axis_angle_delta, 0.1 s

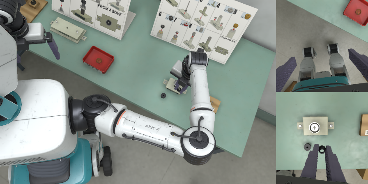R 183 -589 108, 0 0 -100, -70 -72 1, 17. L 302 -38 285, 0 0 -100, 0 -100 0, 128. Base. Camera -147 -298 1044, 34 -10 -94, -14 -99 6

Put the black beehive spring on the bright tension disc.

right position: 3.4 -0.8 0.2; gripper: 1.2
left position: 0.0 0.0 0.0
base: 0.0 0.0 0.0
